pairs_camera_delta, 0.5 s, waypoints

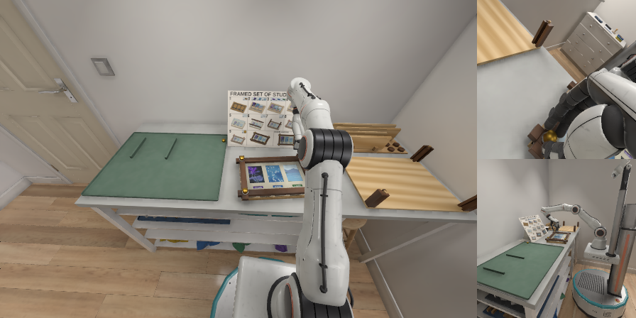R 316 -29 783, 1 71 70, 27 68 -69, 16, tips 21 45 177, 34 84 179, 9 82 178, -14 61 79, -31 59 72. Base. Camera 609, 0 -70 -71

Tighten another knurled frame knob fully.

position x=+0 y=+0 z=+0 grip=+11 thumb thumb_x=+0 thumb_y=-3 thumb_z=+0 index index_x=+0 index_y=+8 index_z=+0 middle middle_x=+0 middle_y=+8 middle_z=+0 ring ring_x=+0 ring_y=-3 ring_z=+11 little little_x=+1 little_y=-4 little_z=+7 | base forward=+0 left=+0 turn_left=+0.0
